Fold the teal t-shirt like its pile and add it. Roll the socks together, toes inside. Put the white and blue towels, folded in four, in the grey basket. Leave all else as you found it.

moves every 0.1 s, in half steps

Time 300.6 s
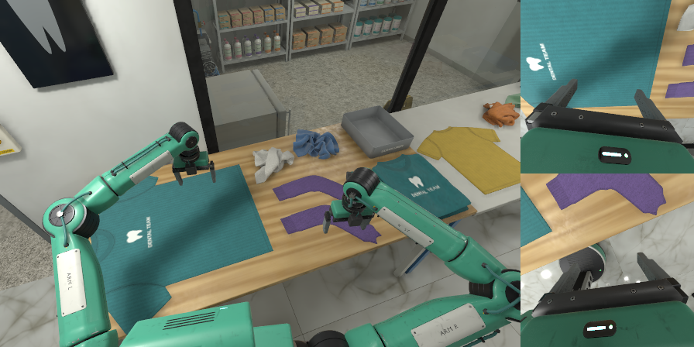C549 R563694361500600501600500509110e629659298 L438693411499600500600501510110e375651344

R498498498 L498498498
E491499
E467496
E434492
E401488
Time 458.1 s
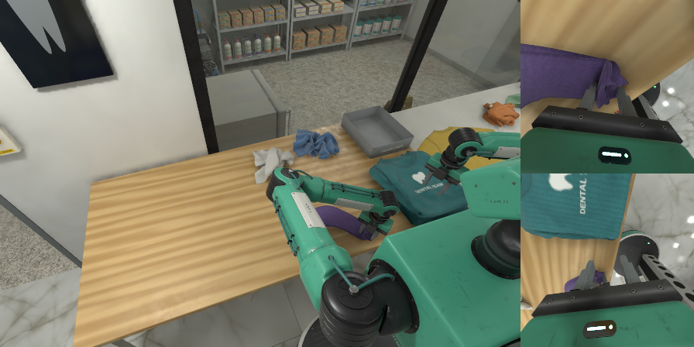C549 R651698403500600500561500421049e741638379 L601750387496600503580505440038e516665380

L494504500500500500495
L493504502
L494504500500500500494
L493504502
L494504500499500497494
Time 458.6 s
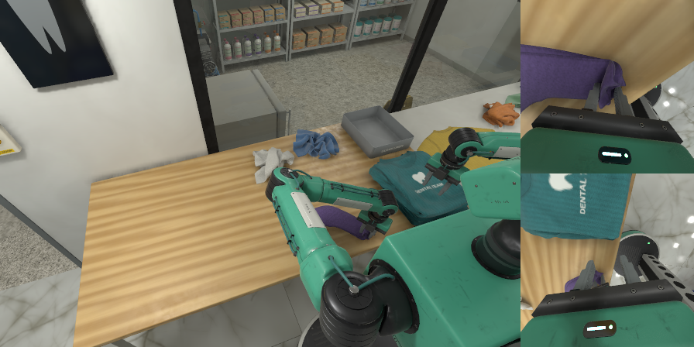C549 R651698403500600500561500421049e741638379 L600750388496600503580505440021e515665380

L491504501
L494504500500500500495
L494504500
L494504500500500500494
L493504502
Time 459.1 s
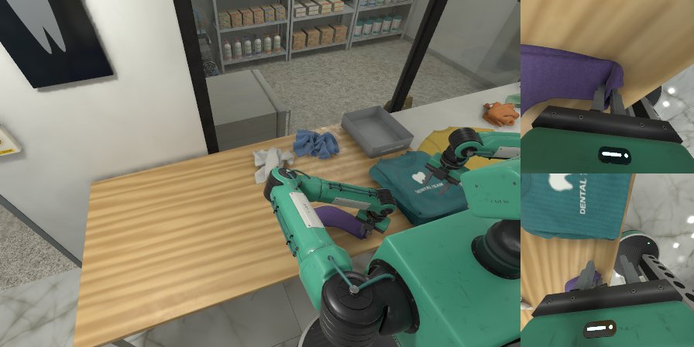C549 R651698403500600500561500421049e741638379 L599750389496600503580505440010e514665380

L494504500500500500497
L494504500
L494504500
L493504502
L493504502
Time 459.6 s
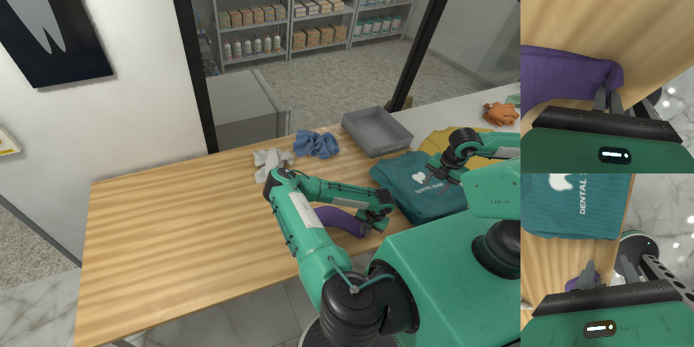C549 R651698403500600500561500421049e741638379 L598750389496600503580505440007e513665379

hold
hold
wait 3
L496496499497500497500
L494494498494498492500
L494490500492498487500
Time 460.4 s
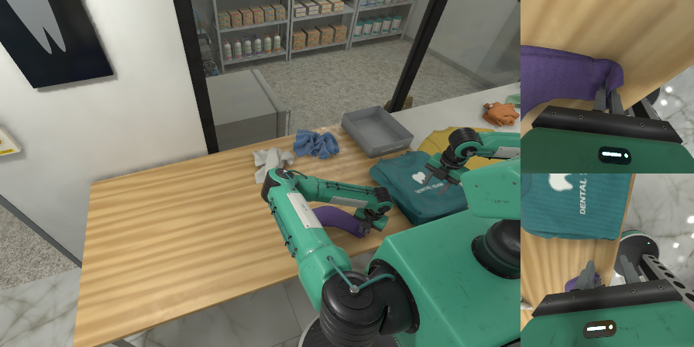C549 R651698403500600500561500421049e741638379 L598750390499600501580501440006e511665379

L496484499488500484500
L494480500487500481500
L493478502486500479500
L492482504484500478500
L492486504482500478500
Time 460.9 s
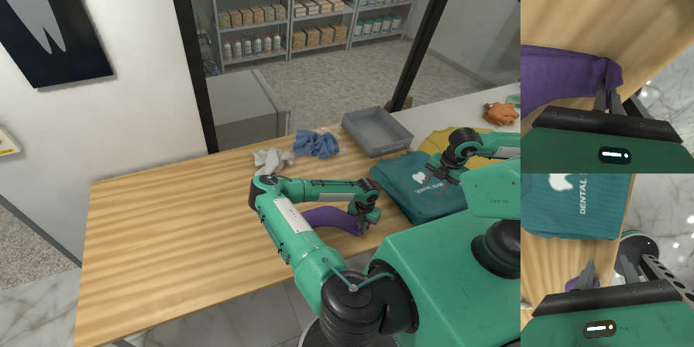C549 R651698403500600500561500421049e741638379 L596745390517598488579479442006e500668374

L491488503483500476500
L490490505484500476495
L490492505484500478500
L488492505484500478500
L488492505482500478500
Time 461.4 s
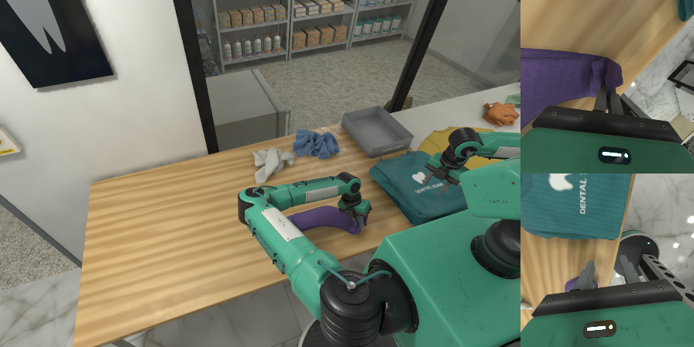C549 R651698403500600500561500421049e741638379 L594743392537589472571454447005e492675367

L487492507483500476500
L490494505483500476500e488526479
L490496505484500476500
L490498505484500478500
L488500505482500478500
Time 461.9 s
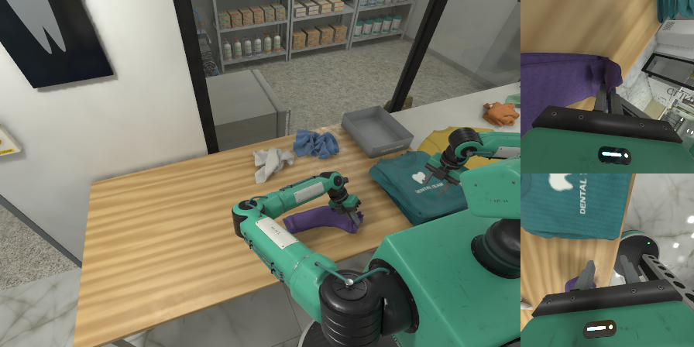C549 R651698403500600500561500421049e741638379 L591742394555573459559432456004e488683361

L490502505483498476500
L490504505484498478500
L491506503485500481500
L493504502488500484500
L496504501492500487500
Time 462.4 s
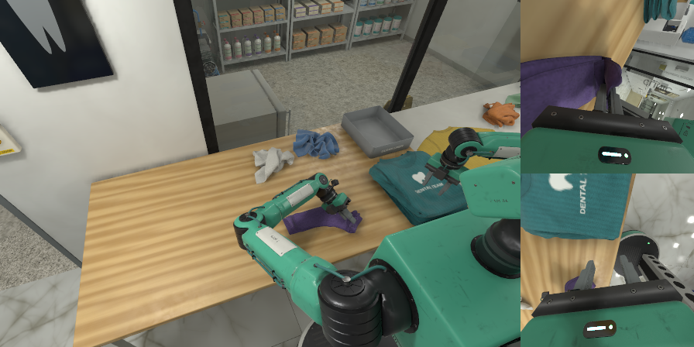C549 R651698403500600500561500421049e741638379 L589743396567554450544416468004e490692357

L496502501493500489500
hold
hold
hold
hold
L499496497500500500510
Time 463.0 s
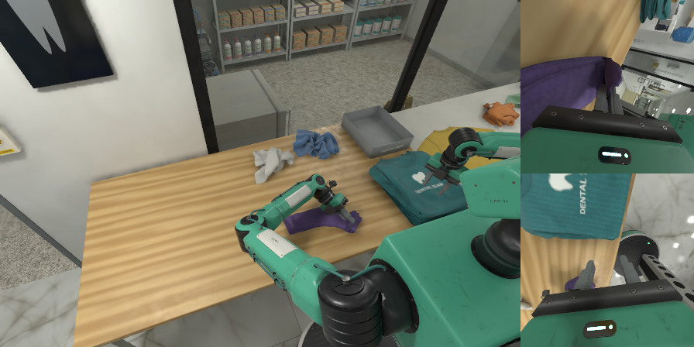C549 R651698403500600500561500421049e741638379 L588744396570550448540413471004e491694356

L499494497
L499494497
L499494497500500500508
L499494497
L498494499
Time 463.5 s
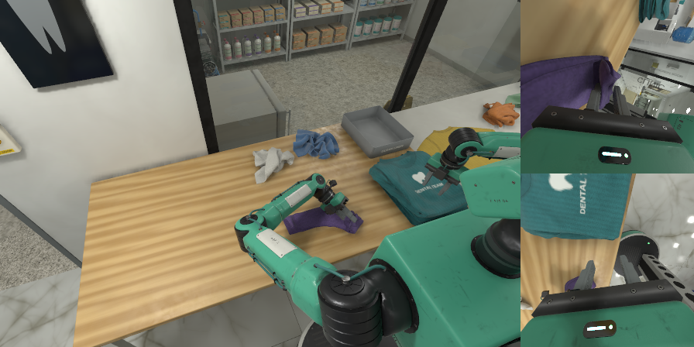C549 R651698403500600500561500421049e741638379 L588742396570550448540413471022e490693356

L491492503
L482488509
L474484517
L471480520502500501503
L476478516503500503500e491476510
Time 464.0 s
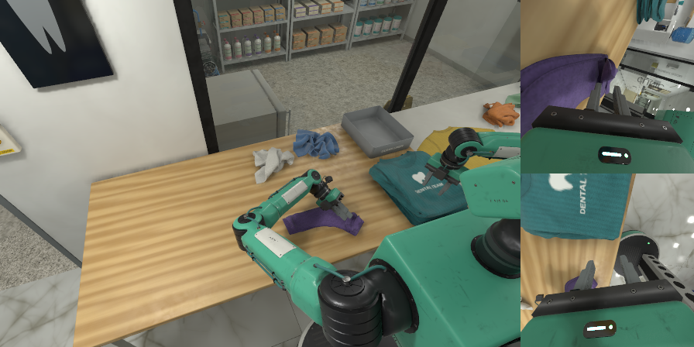C549 R651698403500600500561500421049e741638379 L583739400570550448541413471026e489691357

L484478510506500508505
L491478503512502514500
L496480499517502520506
L499482496517500524500
L501482496517500524506
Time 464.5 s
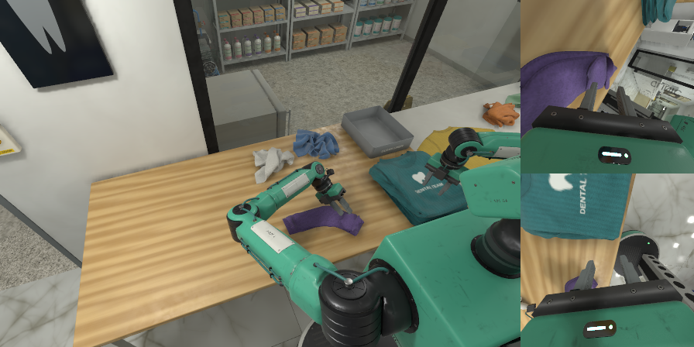C549 R651698403500600500561500421049e741638379 L581734401560566455553425461037e485681360

L503482497519500525500
L504486495519500525506
L504490495518500522500
L504492495518502522504
L504496495517500524500e510458522
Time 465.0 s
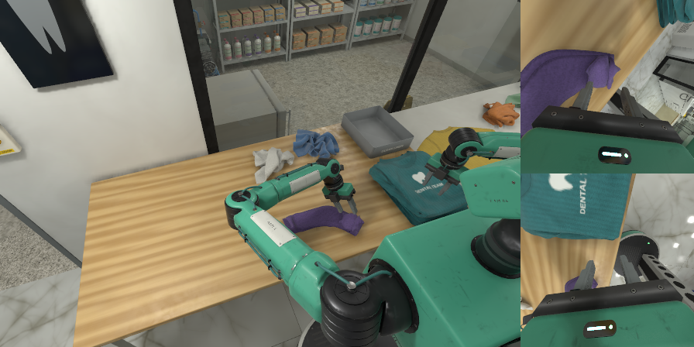C549 R651698403500600500561500421049e741638379 L582731401543584468568446449052e484671364

L504500495517500524505
L504502493517500524500
L505502491517500524504
L507500490518500522500
L509500490518500522505
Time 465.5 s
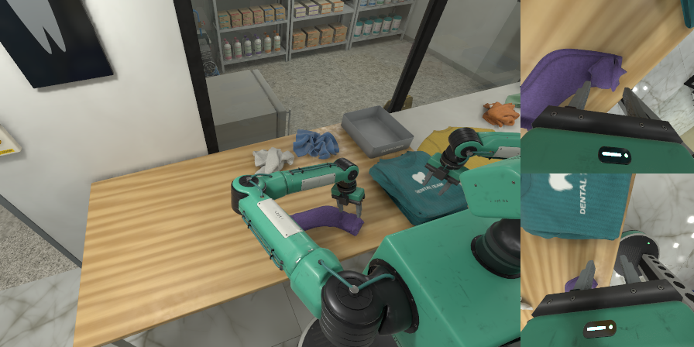C549 R651698403500600500561500421049e741638379 L584732400522596484577472443061e489661370

L509500490517500524500
L510500488517502524504
L512500487519502525500
L513500485519500525504e550466528
L515498486517500524500e556468528
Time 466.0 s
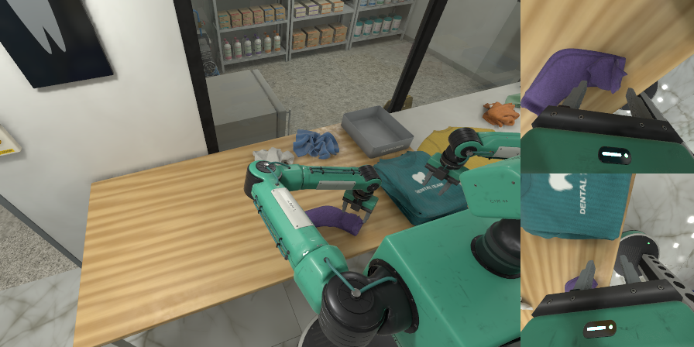C549 R651698403500600500561500421049e741638379 L587732397502600499580498440075e500653377

L515498486517500524503e555478524
L512498487516500522500
L511498487514500517500
L510500488508500513500
L507500492506500508500
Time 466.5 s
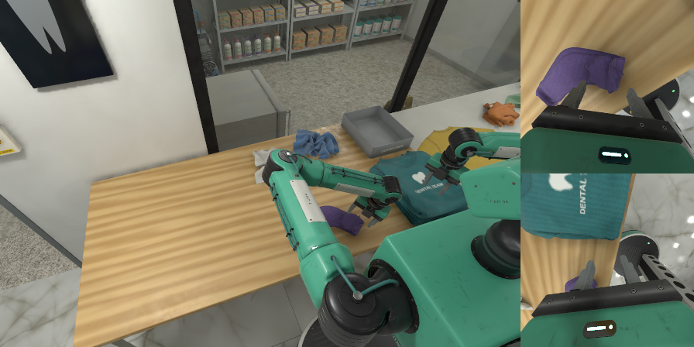C549 R651698403500600500561500421049e741638379 L591732394481597514578524442077e514649382

L502498494505500506500
L499498497501500503503
hold
hold
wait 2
L499502497499500497496
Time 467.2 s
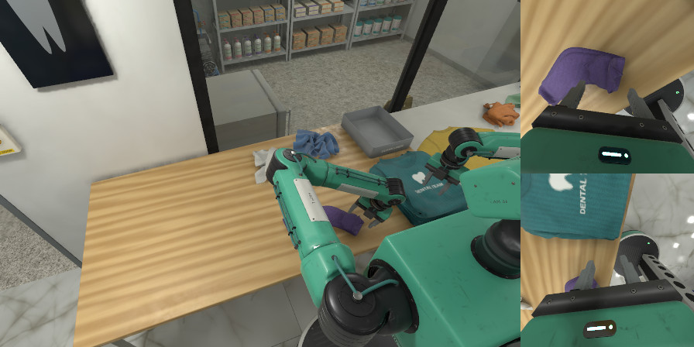C549 R651698403500600500561500421049e741638379 L591732394478596515577527442080e516648383

L496508499497500495491
L496512501496500492500
L494516500495500490493
L494522500493500489500
L496526501493500489497
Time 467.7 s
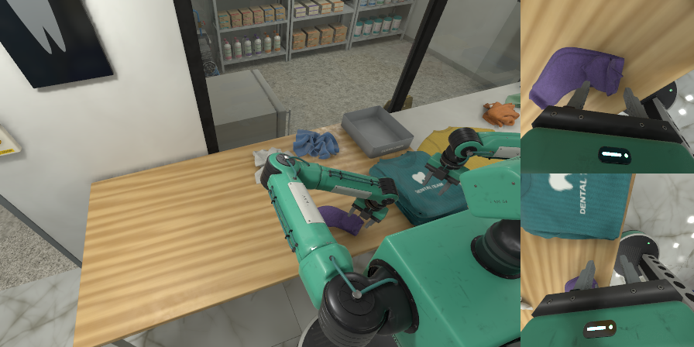C549 R651698403500600500561500421049e741638379 L590737394486598511579518441064e511652381

L498528499493500489500
L498526499494500492500
L498522499
L499520497499500497500
L499514497
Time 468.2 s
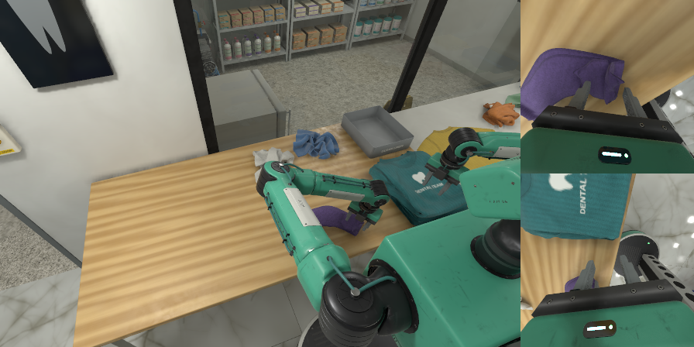C549 R651698403500600500561500421049e741638379 L590744395491599506580511440061e508658379

L499510497e502500501
hold
L499500497
hold
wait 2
L499500497
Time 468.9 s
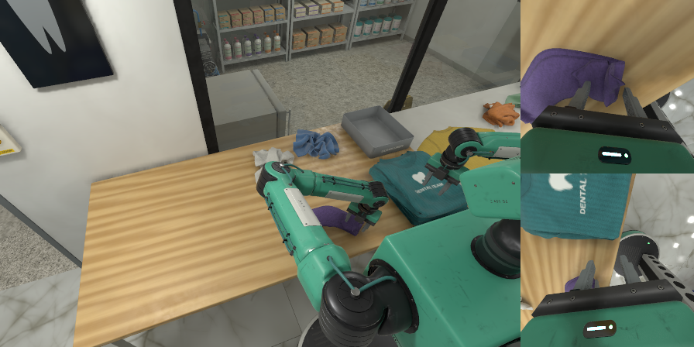C549 R651698403500600500561500421049e741638379 L590745395492599506580510440061e509658379

L499502497
hold
L499502497
hold
L499502497
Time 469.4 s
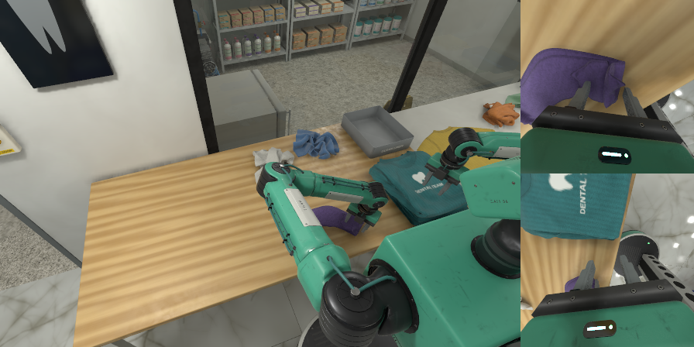C549 R651698403500600500561500421049e741638379 L590746395492599506580510440061e509659379

hold
L498502499
hold
L499502497
hold
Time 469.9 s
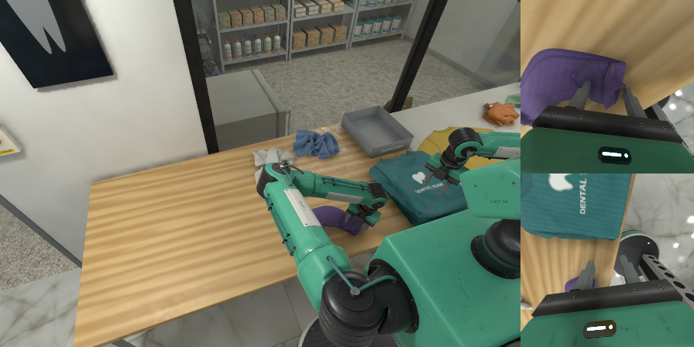C549 R651698403500600500561500421049e741638379 L590747395492599506580510440061e509659379

L501500498
L500500500
L499502497
hold
L499498497
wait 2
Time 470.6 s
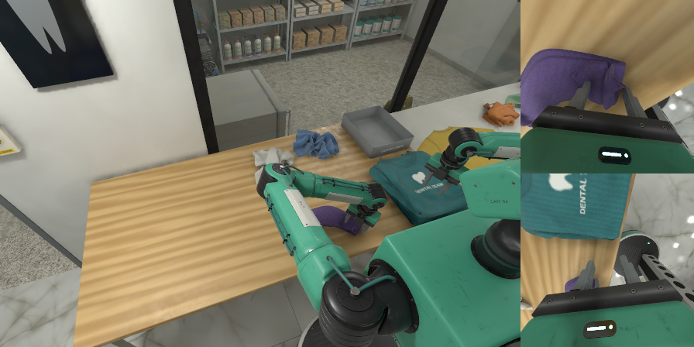C549 R651698403500600500561500421049e741638379 L590748395492599506580510440061e509660379

hold
L498498499500500500496
L496498501500500500492
L496498501
L496498501501500498496
L496498501
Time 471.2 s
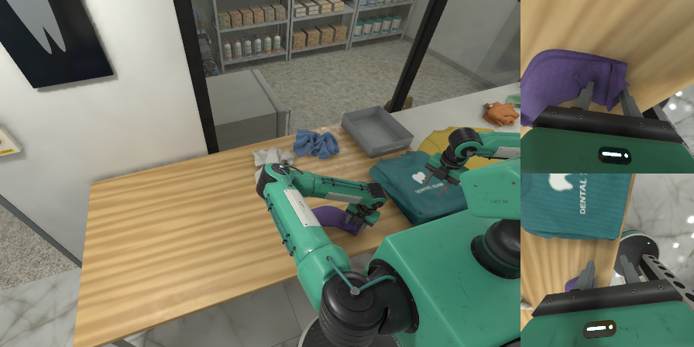C549 R651698403500600500561500421049e741638379 L589747396492600506580510440050e508660379

L496500501500500500496
L496500501
L496498499500500500496
L496498501
L496498501502500501496
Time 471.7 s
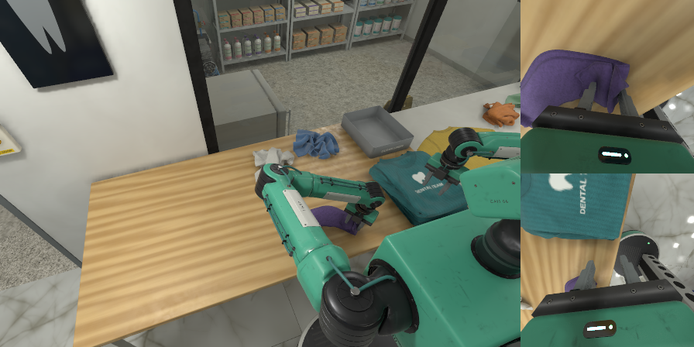C549 R651698403500600500561500421049e741638379 L588748396492600506580510440042e507660379

L496498501
L496498501500500500496
L496498501
L496498501500500500496
L494498500
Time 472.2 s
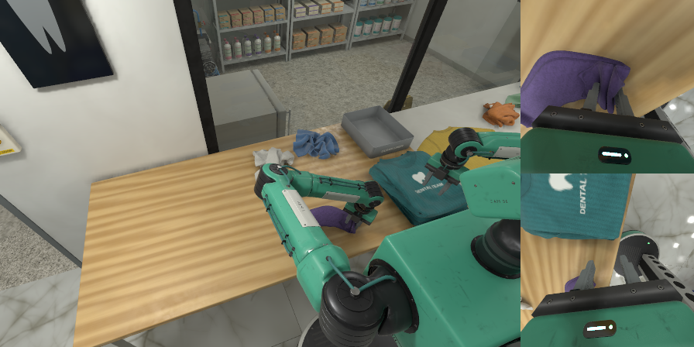C549 R651698403500600500561500421049e741638379 L588747397492599506580510441030e507659379

L494498500500500500496
hold
L496500501500500500496
L496500501
L496498501
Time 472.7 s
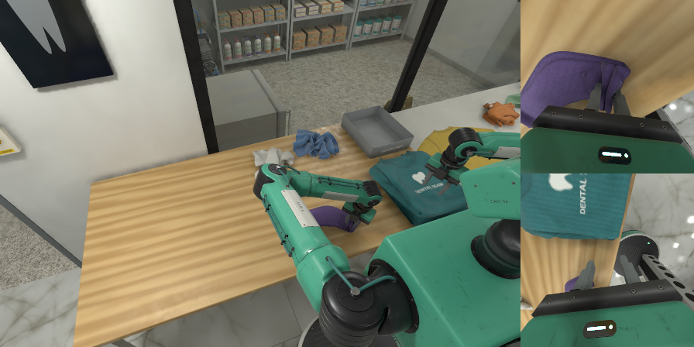C549 R651698403500600500561500421049e741638379 L586748398492599506580510440022e506659378

L496498499
hold
hold
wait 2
L499494497
L501488498500500500505
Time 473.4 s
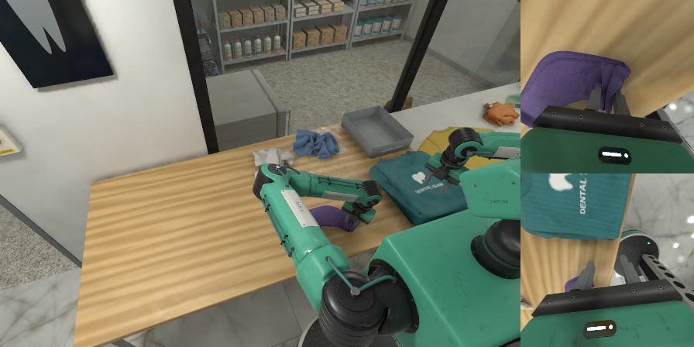C549 R651698403500600500561500421049e741638379 L586747398492599506580510440022e506659378

L501484496
L502486494502500501519
L507490492
L512494487500498500508
L512500489
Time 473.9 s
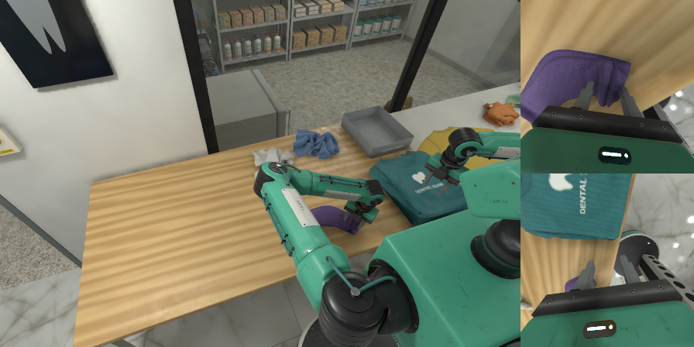C549 R651698403500600500561500421049e741638379 L588745396491599506580511441050e507658379

L507504492499500497500
L502510494
L499514497
L498514499
L501512498501500498500
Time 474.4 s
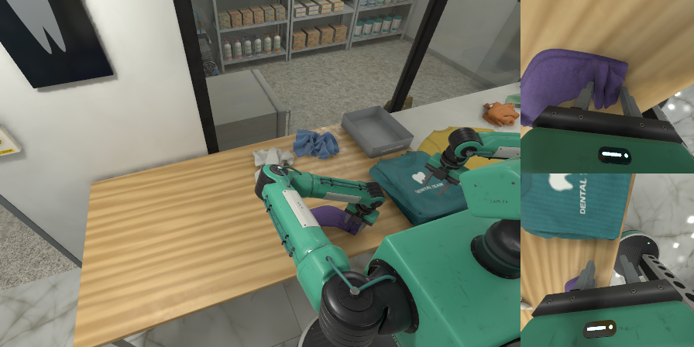C549 R651698403500600500561500421049e741638379 L589748396492600506580509441050e507660379

L501506498
hold
hold
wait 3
L499500497
L499502497
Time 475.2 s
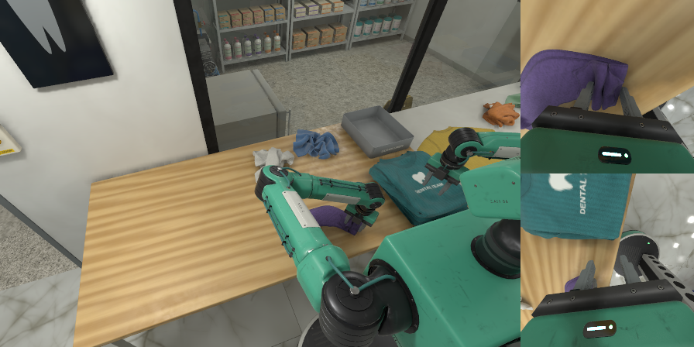C549 R651698403500600500561500421049e741638379 L589749396493600506580509441050e507661378

L499504497
L499504497
L499504497
hold
L499502497
hold
hold
L499502497
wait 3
